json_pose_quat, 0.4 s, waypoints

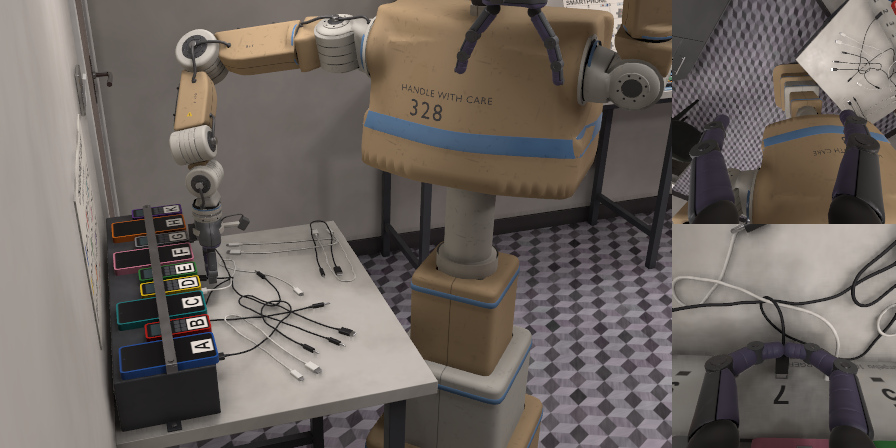R 234 -491 30, 2 -3 -100, 72 69 0, 0, tips 0 -8 131, 0 6 131. L 254 125 559, 0 0 -100, 0 -100 0, 126, tips 0 75 146, 0 -74 147. Base. Camera 1381 441 870, -79 -43 -44, -47 88 -2
{"right": {"position": [0.234, -0.491, 0.030], "rotation": [0.014, 0.391, 0.920, -0.008], "gripper": 0.000, "thumb": [0.000, -0.008, 0.131], "index": [0.000, 0.006, 0.131]}, "left": {"position": [0.254, 0.125, 0.559], "rotation": [0.000, 1.000, 0.000, -0.001], "gripper": 0.126, "thumb": [0.000, 0.075, 0.146], "index": [0.000, -0.074, 0.147]}, "base": [0.000, 0.000, 0.000]}

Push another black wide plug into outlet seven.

{"right": {"position": [0.241, -0.498, 0.035], "rotation": [0.016, 0.392, 0.920, -0.009], "thumb": [0.000, 0.009, 0.118], "index": [0.000, -0.018, 0.112]}, "left": {"position": [0.254, 0.124, 0.559]}}
